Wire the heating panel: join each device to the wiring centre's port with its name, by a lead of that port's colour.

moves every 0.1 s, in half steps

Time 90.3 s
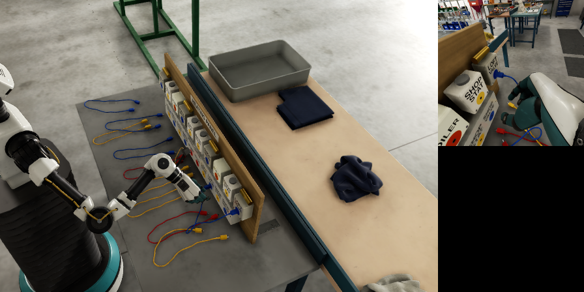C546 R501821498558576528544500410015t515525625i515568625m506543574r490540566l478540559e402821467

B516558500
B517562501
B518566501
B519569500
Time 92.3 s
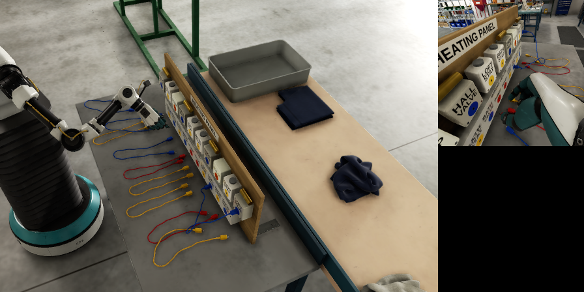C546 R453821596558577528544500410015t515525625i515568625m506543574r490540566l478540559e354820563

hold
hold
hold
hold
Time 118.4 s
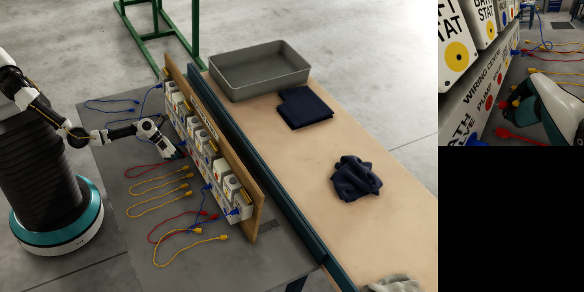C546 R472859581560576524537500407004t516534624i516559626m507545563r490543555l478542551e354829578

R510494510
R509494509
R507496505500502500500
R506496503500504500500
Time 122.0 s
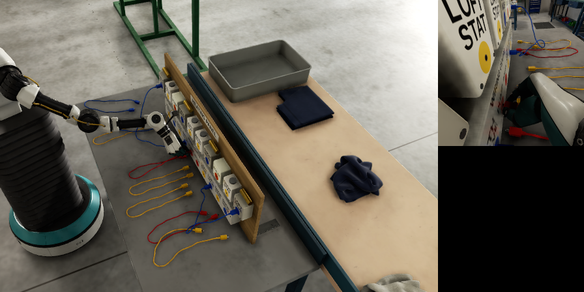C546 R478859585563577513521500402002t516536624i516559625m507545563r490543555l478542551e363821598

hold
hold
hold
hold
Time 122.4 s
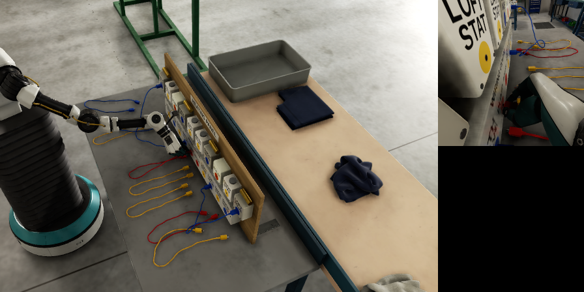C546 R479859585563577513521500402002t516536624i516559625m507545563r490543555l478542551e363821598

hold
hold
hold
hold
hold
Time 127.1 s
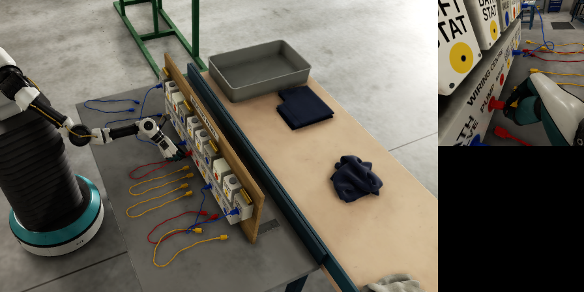C546 R474858581560577524537500407000t515536625i516555626m506543574r490540566l479539560e355828580

R496496505500510500500t501505499i501496499
R499496510500516500500t502516495i503485494m500500498r500500498l500501498
R501496511500516500500t503526490i504477489m500500497r500500497l500500497
R503496510499514498500t504527488i505474487m500500497l501500497
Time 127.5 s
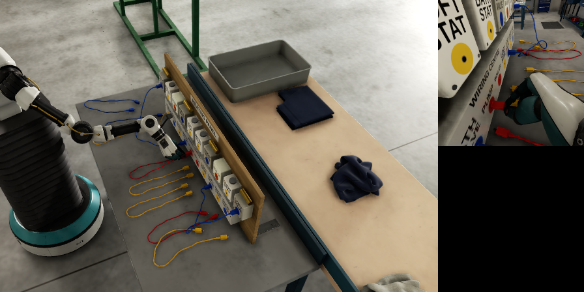C546 R473858582561577518528500404000t514539624i517554626m506543572r490540564l479539557e357827585

R504496511499510498500m500500497r500500497l501500497
Rt504522491i503478490m500500497r500500497
R503496510502502499500t504516494i503484493m500500497l500500498
Rt504510497i502489496m500500497r499501498l500501498
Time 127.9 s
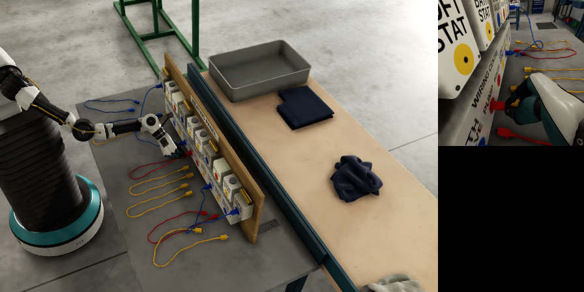C546 R474858582562577515524500403000t512540624i517554626m506544568r491540561l479539555e358827588

Rt503507498i500492497m500500499l500501499
hold
Rm500500502r500500501l500500502
R506498511
R509498513i502491497m500500502r500500502
hold
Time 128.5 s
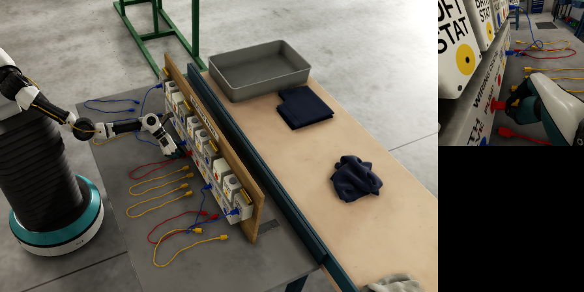C546 R474858583562577515523500403000t511540624i516556626m506544569r490541561l479540556e358826589

hold
hold
R503498505t504505499i501491497m500500501
R499498503t504498500i500499499m500500502r500500502l500500502
R499498498500496500500t503489501i499508500m500500504l501499503
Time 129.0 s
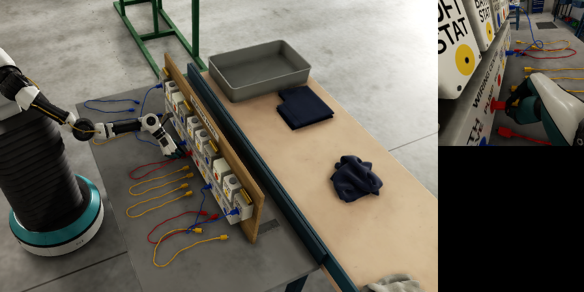C546 R474858583562577515524500403000t512540624i516556626m506543570r490541562l478540556e358827589

R499498498500494500500t503486500i499512499r500500502
R499496498500492500500t503486501i499512499r500500502l500500502
R495494496500490500500i500507499m500500501r500500502l500500501
R488490491500488500500t501498500i500502500
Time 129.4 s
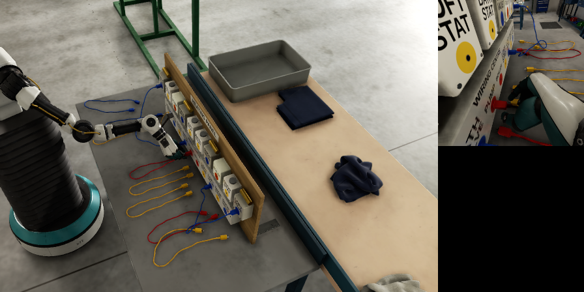C546 R474859583561577518528500404016t515525624i515568625m506544574r490541565l479539559e357827586

R482488487501488497500t500501500
R472484486501488497500t500501500
R463478486500488500500
R448470497500488500500
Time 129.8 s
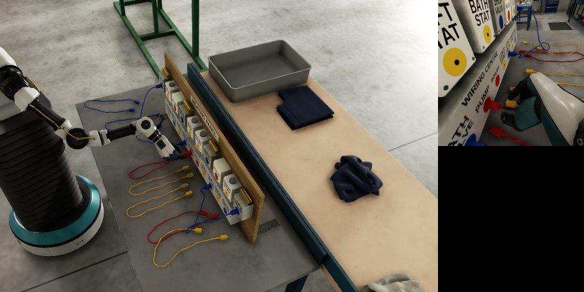C546 R469856580560576523536500407015t515526624i515568625m506543574r490541566l479539559e352828574

R441472512503488496500
R448504531504490491500
R467538539504496491500
R494554535503508494500
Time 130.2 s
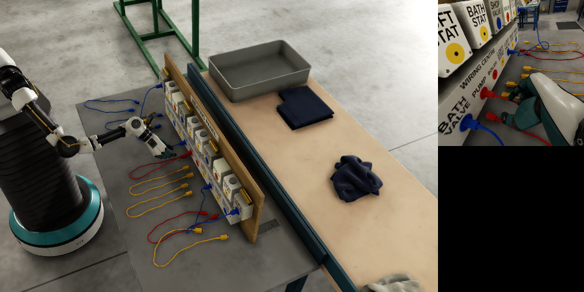C546 R460857584562573528541500409015t515526624i515568625m506543574r490541566l479539559e345830564

R517546527503518496500
R524532519501518497500
R517520514500514500500
R506508506
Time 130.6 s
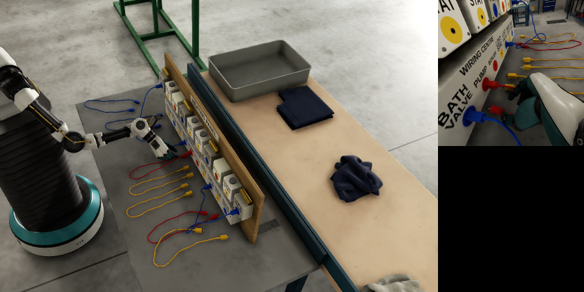C546 R464865588566572522532500405015t515526624i515568625m506543574r490541566l479539559e347835578

hold
hold
hold
hold
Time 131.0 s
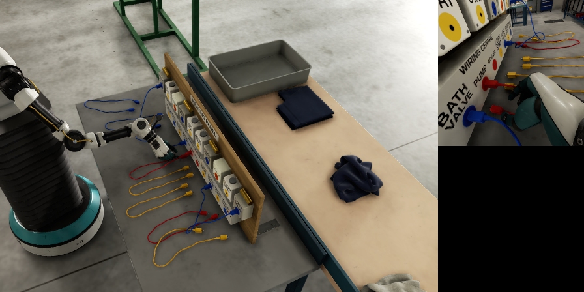C546 R464865588566572521531500405015t515526624i515568625m506543574r490541566l479539559e347835579

R510502506
R522510511499502498500
R531520515
R531528515
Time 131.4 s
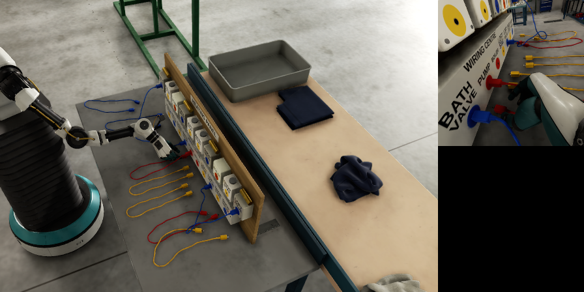C546 R468868590566572521530500405015t515526624i515568625m506543574r490541566l479539559e350835585

R522524511
R510516506
hold
hold
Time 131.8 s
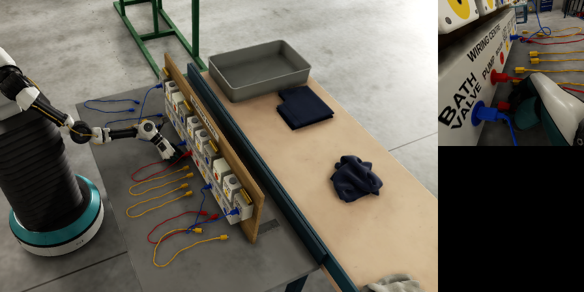C546 R471872591567572521530500405015t515526624i515568625m506543574r490541566l479539559e352833591

R498498501
Rt500505500i500496500
hold
Rt500505500i500496500
Rt500504500i500496500
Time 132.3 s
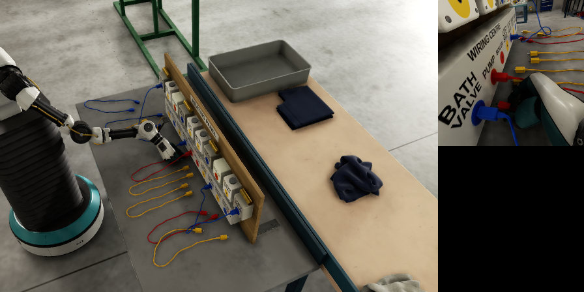C546 R471872591567572521530500405009t515530624i515565625m506543574r490541566l479539559e352833591

Rt500504500i500496500
Rt500504500i500496500
Rt500505500i500496500
Rt500502500i500499500
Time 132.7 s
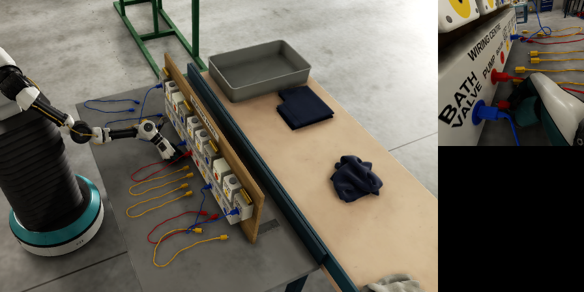C546 R471872591567572521530500405004t515533625i515561626m506543574r490541566l479539559e352833591

Rt501511497i502490497m500500499r500500499l500500499
Rt502520493i503481493m500500497r500500497l501500497
Rt503525490i504476490
Rm500500497r500500497l501501497
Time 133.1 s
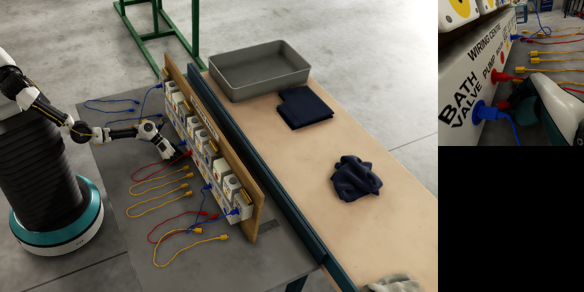C546 R471872591567572521530500405002t515535624i517559625m506544572r490540563l479539557e352833591

Rm500500497r500500497l501500497
Rm500500497l500500498
Rm500500497r500500497l500500498
hold
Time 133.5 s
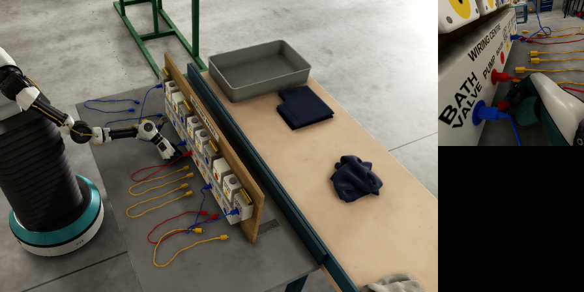C546 R471872591567572521530500405000t513537624i522559626m506544568r490540560l479539554e352833591

Rm500500497r500501497l500501498
R495496498
R483490494m500500497l500501498
R469478485498502501500m500501498r499501498
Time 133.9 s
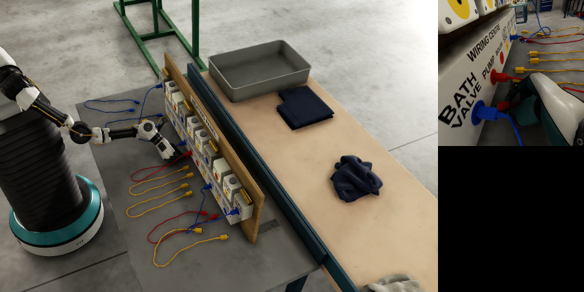C546 R470871591566572521530500405000t512537624i522559626m506544565r490541557l479541552e351834589

R454460479t505518493i497481492m500501498l500501499
R445442483t505511497i496488496r500501499l500501499
R447422495500498500500t505510497i498488496r500502499
R455406513500496500500t505514496i502486495
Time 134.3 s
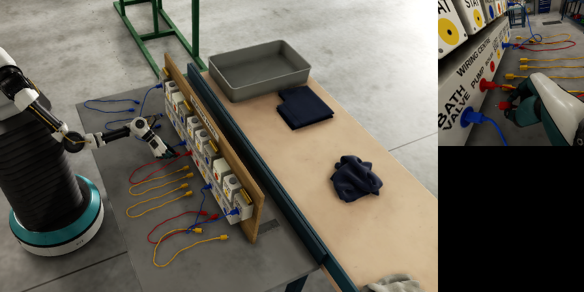C546 R461862588567572520529499404002t513535624i516560626m506545563r490543556l478542551e346836575

R462402539500496500500t503517495i503483494
R462410560500496500500t503519493i503481492
R461420574500496500500t503521492i504479492
R460426581500494500500t503523491i504477491
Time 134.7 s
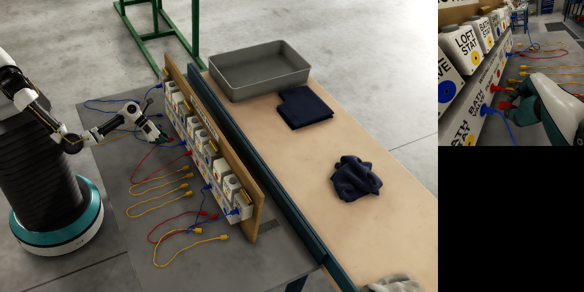C546 R454845597566572522532499405002t513535624i516560626m507545563r490543555l478542551e346835574

R461428583t504523491
R461430583500496500500i502477490
R464434584500496500500t507522491
R471438584500494500500t508519493i501481492
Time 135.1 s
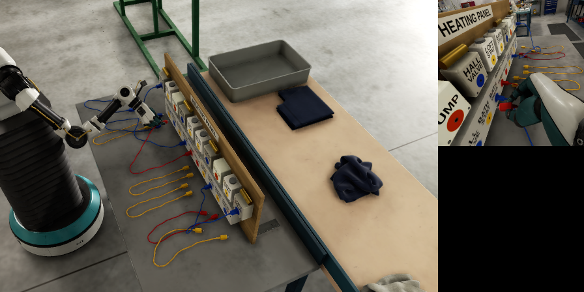C546 R446832614565572524535499406001t509536624i516559625m507545563r490543555l478542551e347838589

R494456572t508513496i502488496
R516476558t507511497i501491497
R526494536
R525500520t503512497i502490497
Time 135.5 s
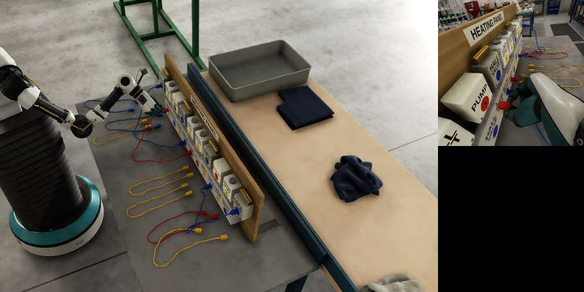C546 R448826626565572525536499407003t514535624i515560626m507545563r490543555l478542551e349837605

R514502508t501512496
hold
hold
hold
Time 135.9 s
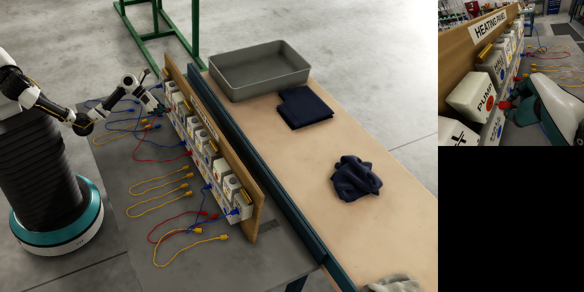C546 R450827627565572525536500407002t513535624i516560626m507545563r490543555l478542551e349836606

hold
R498494501500502500500
R499494503501506502500
R500492504501508502500
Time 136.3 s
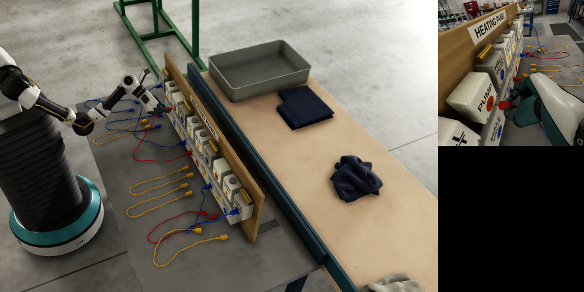C546 R450827627565572524535500406002t513535624i516560626m507545563r490543555l478542551e350835607

R501492506499508503500
R504494507498506501500
R508494507
R507496505500502500500t501511497i501488496
